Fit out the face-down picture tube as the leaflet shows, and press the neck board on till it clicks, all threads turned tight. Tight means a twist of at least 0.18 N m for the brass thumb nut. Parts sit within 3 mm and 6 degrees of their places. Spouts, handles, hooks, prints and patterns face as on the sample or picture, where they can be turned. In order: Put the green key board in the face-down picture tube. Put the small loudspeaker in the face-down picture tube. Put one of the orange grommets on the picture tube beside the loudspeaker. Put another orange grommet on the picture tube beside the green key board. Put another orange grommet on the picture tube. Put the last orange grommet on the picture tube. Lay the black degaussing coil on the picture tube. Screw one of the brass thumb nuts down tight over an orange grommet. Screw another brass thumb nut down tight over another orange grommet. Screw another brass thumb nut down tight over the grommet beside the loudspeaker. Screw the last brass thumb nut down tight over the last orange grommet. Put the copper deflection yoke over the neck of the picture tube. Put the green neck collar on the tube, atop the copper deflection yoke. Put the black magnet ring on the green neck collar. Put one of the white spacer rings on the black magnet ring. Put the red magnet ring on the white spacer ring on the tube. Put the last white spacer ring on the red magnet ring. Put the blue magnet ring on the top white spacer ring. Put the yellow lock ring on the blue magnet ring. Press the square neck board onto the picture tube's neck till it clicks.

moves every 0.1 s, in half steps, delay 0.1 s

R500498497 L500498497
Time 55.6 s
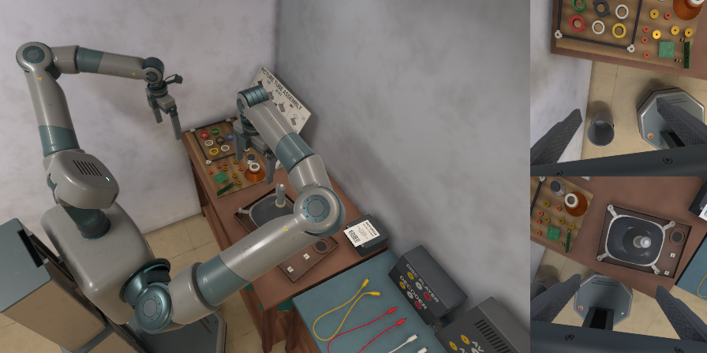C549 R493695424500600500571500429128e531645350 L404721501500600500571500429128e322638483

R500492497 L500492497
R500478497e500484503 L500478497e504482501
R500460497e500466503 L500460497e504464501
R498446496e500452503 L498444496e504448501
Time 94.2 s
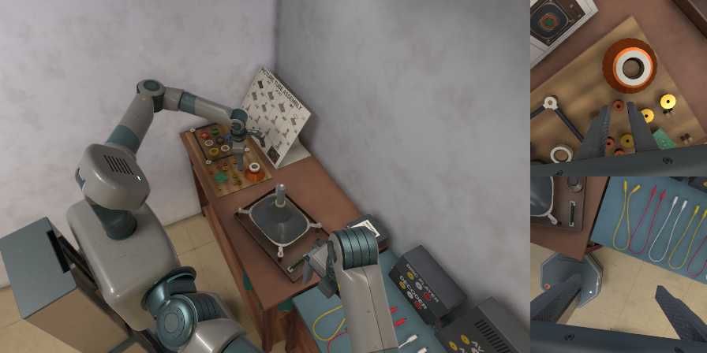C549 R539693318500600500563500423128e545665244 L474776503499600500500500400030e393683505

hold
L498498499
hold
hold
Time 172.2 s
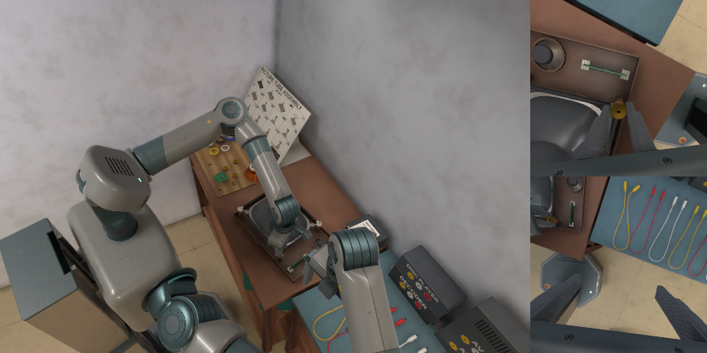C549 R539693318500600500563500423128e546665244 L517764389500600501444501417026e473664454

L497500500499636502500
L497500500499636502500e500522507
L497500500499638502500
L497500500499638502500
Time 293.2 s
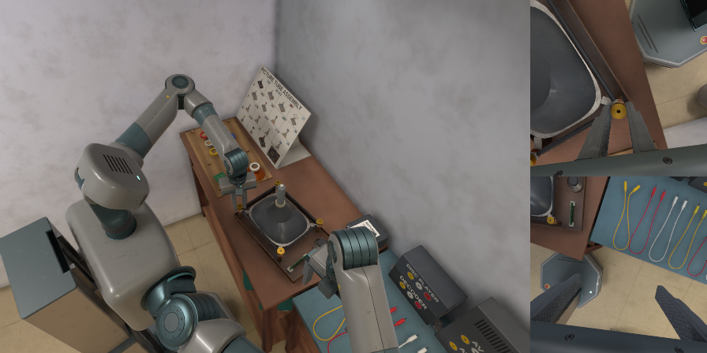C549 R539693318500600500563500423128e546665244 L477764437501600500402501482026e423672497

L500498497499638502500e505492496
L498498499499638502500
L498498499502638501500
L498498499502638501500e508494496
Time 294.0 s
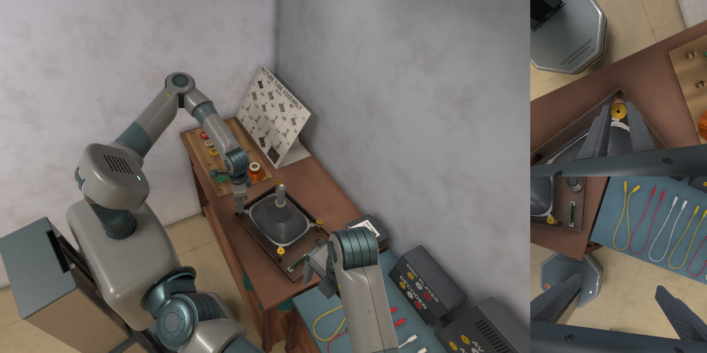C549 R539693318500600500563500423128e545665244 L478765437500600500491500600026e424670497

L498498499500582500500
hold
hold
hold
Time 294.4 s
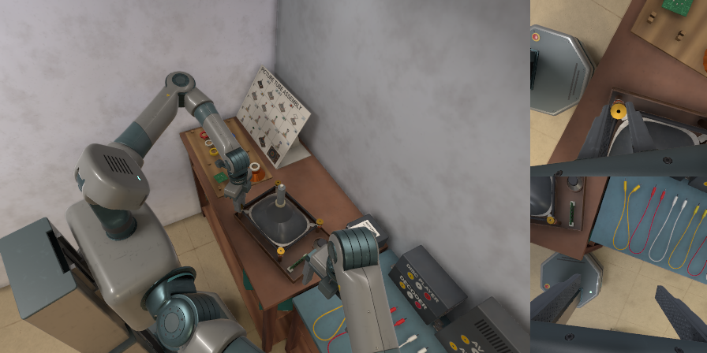C549 R539693318500600500563500422128e545665244 L478765437500600500544501590026e424669496

hold
L498498499500460500510
L498498499500418500508
L498498499500382500500e500504500
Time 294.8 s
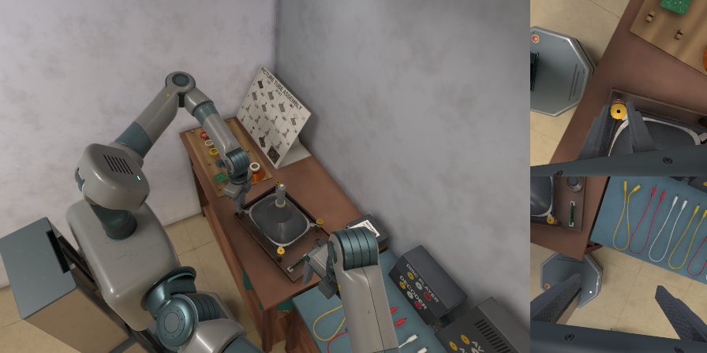C549 R539693318500600500563500423128e546665244 L478765437500600500541501591026e424669496

L497500500502370501500
L497500500502364501500
L497500500500362500500
L497500500501362498500e499504502
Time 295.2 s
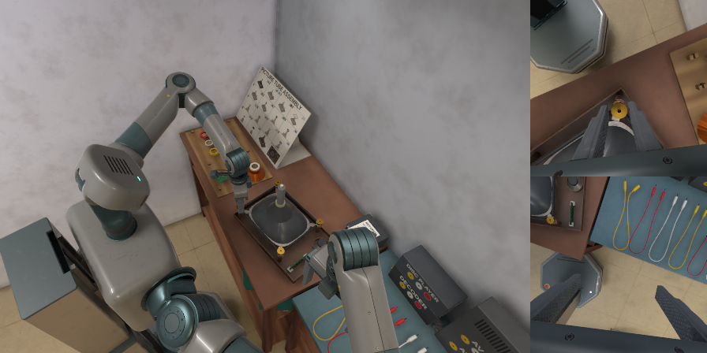C549 R539693318500600500563500422128e546665244 L478765436499600500469500595034e424670496

L497498500501362498500
L497498500500362500500
L497498500500362500500e499504502
L497498500500362500500
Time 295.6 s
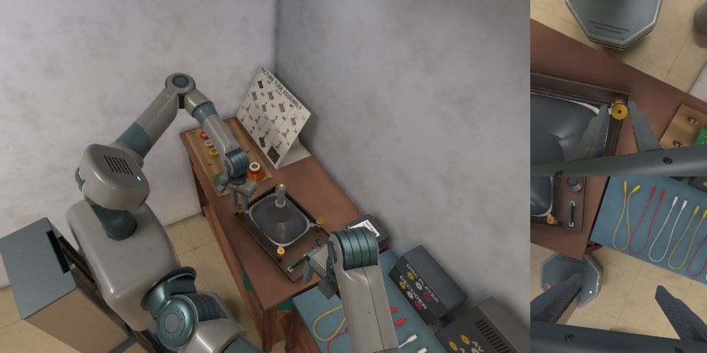C549 R539693318500600500563500423128e546665244 L478765437500600500408500540034e424671497

L497498500500362500500
L498500499500362500500
L497500500500362500500e499506502
L497500500500362500500
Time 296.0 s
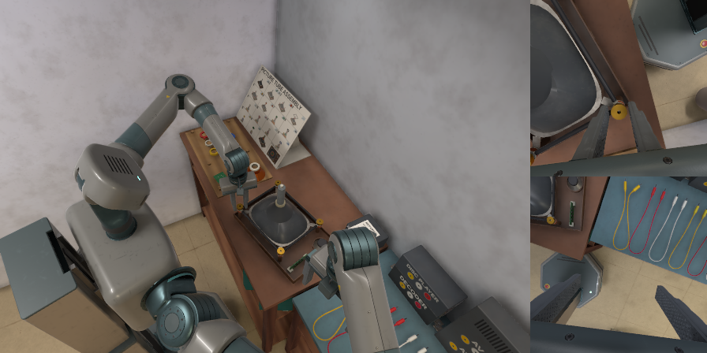C549 R539693318500600500563500423128e545665244 L478764437500600500409500459034e423672497

L497498500500362500500
L497498500500362500500e499504502
L497498500500362500500
L497498500500362500500
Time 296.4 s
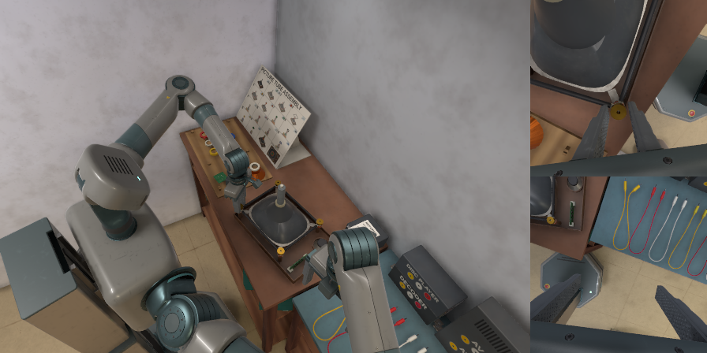C549 R539693318500600500563500423128e546665244 L478765437500600500469500405034e423673497

L498498499500364500500e502506501
L497498500500364500500
L497498500500362500500
L497500500500362500500e499508502
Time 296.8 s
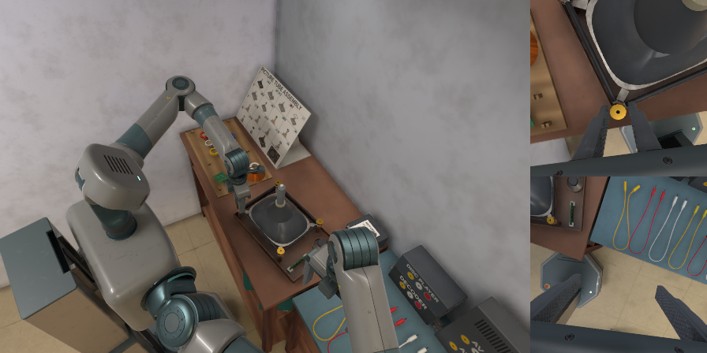C549 R539693318500600500563500423128e546665244 L478764437500600500549500413034e423674497

L497500500500362500500
L498500499500368500500
L498498499500380500500e498506503
L497498500498418499500
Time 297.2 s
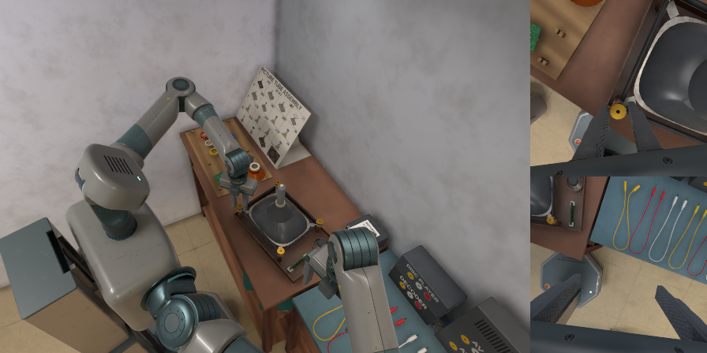C549 R539693318500600500563500423128e546665244 L478765437499600500597501477034e423676498

L497498500501466498485
L497498500500528500500
L500498500500576500500
L498498499498612499500e502494497
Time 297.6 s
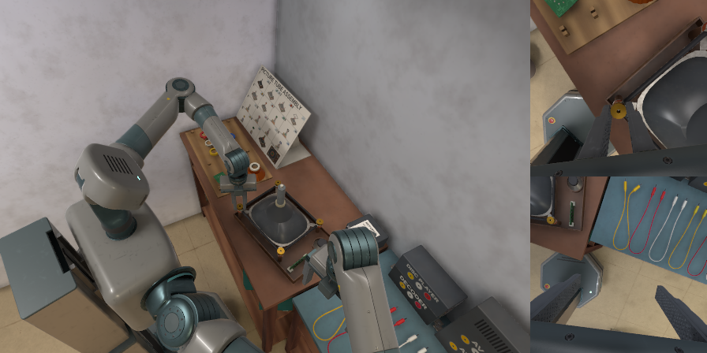C549 R539693318500600500563500423128e546665244 L477765437499600500600501501025e423676498

L500500500498628499500
L500500500500636500490
L500500500500638500500e504492498
L500500500498638499500
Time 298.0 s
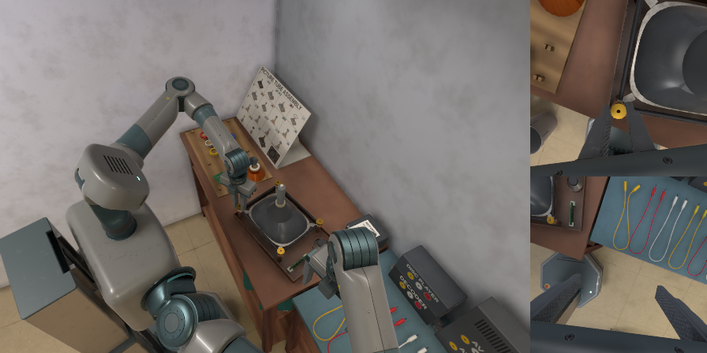C549 R539693318500600500563500423128e546665244 L477765437500600500580500440025e423675498

L500500500498638499500
L500500500498638499500e501494498
L500500500498640499500
L501500498498640499500
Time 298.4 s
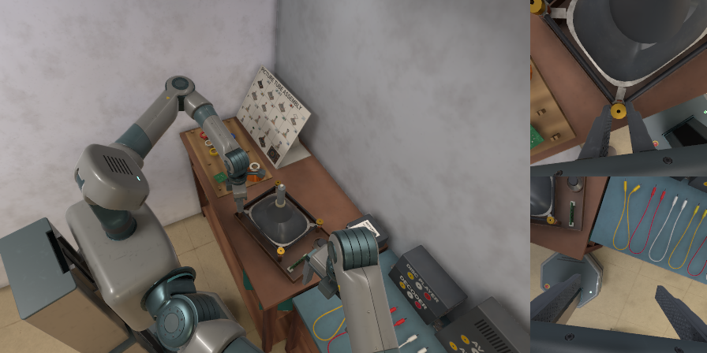C549 R539693318500600500563500423128e546665244 L477765437500600500499500400025e423673497

L501500498498638499500
L500500497498638499500e501494498
L500500497498638499500
L500500497498640499500
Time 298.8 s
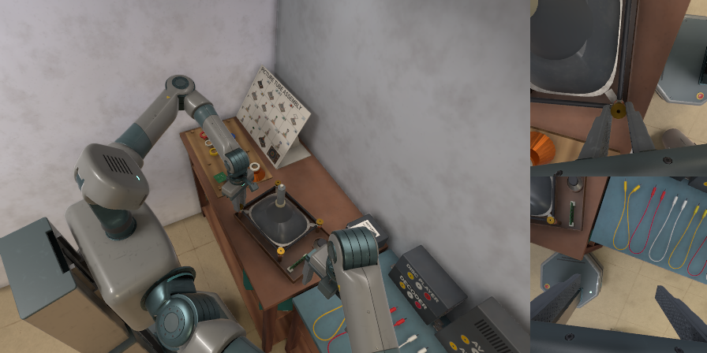C549 R539693318500600500563500423128e546665244 L477765437500600500432500426025e423673497

L500500497497640500500e500496500
L500500497497638500500
L500500497499638502500
L500500497499638502500e503492500
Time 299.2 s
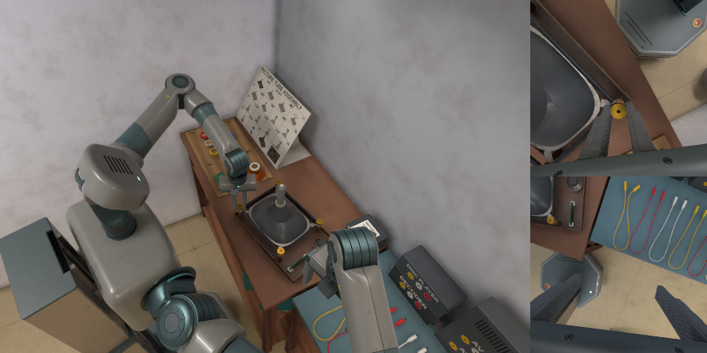C549 R539693318500600500563500423128e546665244 L477765437500600500400500501025e424671497

L500500497499640502500
L497500498499640502500
L497500498499638502500
L497500498500638500500e504494498
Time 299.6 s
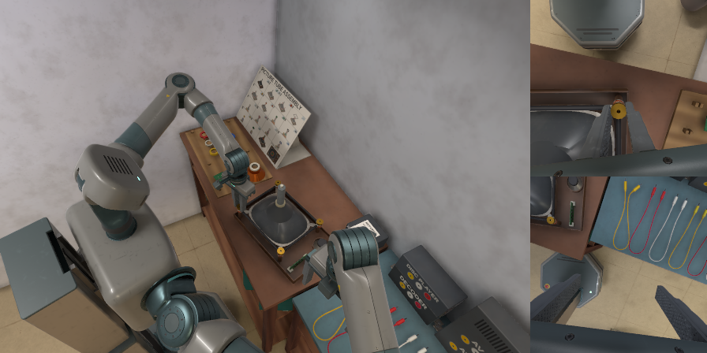C549 R539693318500600500563500423128e546665244 L478765437500600500434500575025e424670497

L497500498500636500500
L498500499500632500500
L498500499500620500500
L498500499500582500500
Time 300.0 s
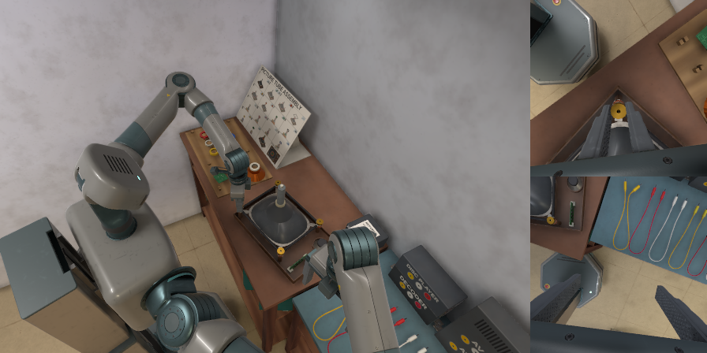C549 R539693318500600500563500422128e545665244 L478765437500600500510500600025e424669497

hold
hold
hold
hold
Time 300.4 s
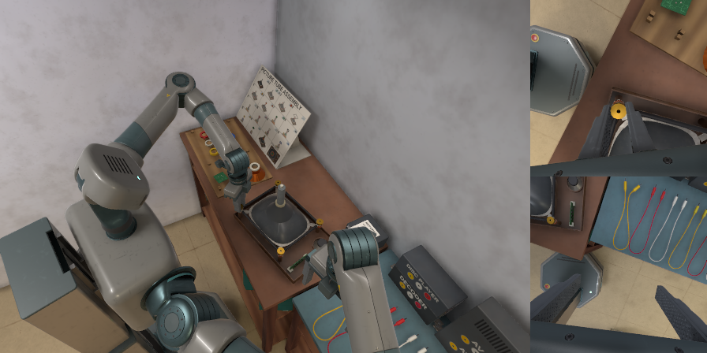C549 R539693318500600500563500423128e545665244 L478765437500600500544500590025e424670497

L498500499500460500510e504498498
L498500499500420500509
L497500500500384500500
L497498500500370500500e500504500
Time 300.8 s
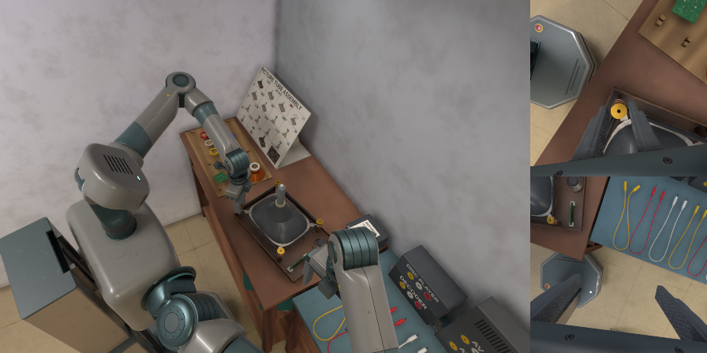C549 R539693318500600500563500423128e545665244 L478765436500600500526500597034e424669496

L496498502500364500500
L497498500500364500500
L497498500502364501500
L497498500502362501500e503504500
